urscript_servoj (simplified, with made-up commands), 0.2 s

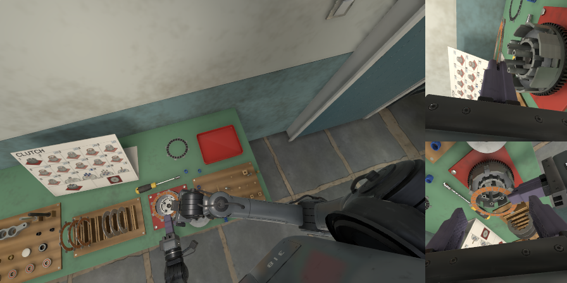R joints -9 7 -43 107 -7 -76 7, 306 45 981, 21 26 -94, -70 71 5, 94. L joints -30 6 -14 77 -8 31 83, 318 117 892, 91 -37 -20, -18 7 -98, 2. Torso joints 668. Base. Head -39 69. Camera 203 -36 1775, 28 -23 -93, -64 -77 0
right: servoj([-0.1604, 0.1238, -0.7534, 1.8745, -0.1275, -1.3336, 0.1145])
right: rq_move(0)
left: servoj([-0.5167, 0.1063, -0.2395, 1.3474, -0.1437, 0.5406, 1.4450])
left: rq_move(249)
set_torso([0.668])
set_base([0.000, 0.000, 0.0000])
set_head([-0.6888, 1.2000])

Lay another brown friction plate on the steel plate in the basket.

left: servoj([-0.5122, 0.1056, -0.2395, 1.3382, -0.1432, 0.5452, 1.4433])
left: rq_move(255)
set_base([0.000, 0.000, 0.0001])
